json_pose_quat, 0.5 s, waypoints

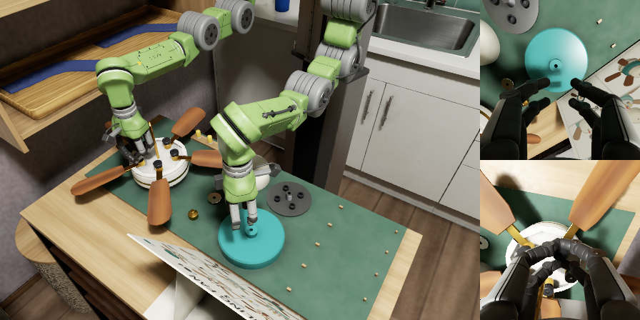R 629 -8 115, 0 0 -100, 49 -87 1, 0, tips 18 -3 145, 18 4 145, -18 4 145, -18 -2 145. L 533 349 139, 0 0 -100, 40 92 0, 31, tips 19 23 146, 18 -23 147, -18 -24 147, -18 23 146. Base. Camera 812 760 786, -41 -59 -69, -81 59 -3
{"right": {"position": [0.629, -0.008, 0.115], "rotation": [0.002, 0.967, 0.254, 0.001], "gripper": 0.000, "thumb": [0.018, -0.003, 0.145], "index": [0.018, 0.004, 0.145], "middle": [-0.018, 0.004, 0.145], "ring": [-0.018, -0.002, 0.145]}, "left": {"position": [0.533, 0.349, 0.139], "rotation": [0.002, -0.205, -0.979, 0.000], "gripper": 0.031, "thumb": [0.019, 0.023, 0.146], "index": [0.018, -0.023, 0.147], "middle": [-0.018, -0.024, 0.147], "ring": [-0.018, 0.023, 0.146]}, "base": [0.000, 0.000, 0.000]}

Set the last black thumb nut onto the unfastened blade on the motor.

{"right": {"position": [0.629, -0.007, 0.110], "rotation": [0.003, 0.995, -0.104, 0.000], "thumb": [0.018, 0.010, 0.138], "index": [0.018, -0.016, 0.134], "middle": [-0.018, -0.016, 0.134], "ring": [-0.018, 0.018, 0.133]}, "left": {"thumb": [0.019, 0.024, 0.147], "middle": [-0.018, -0.023, 0.147]}}
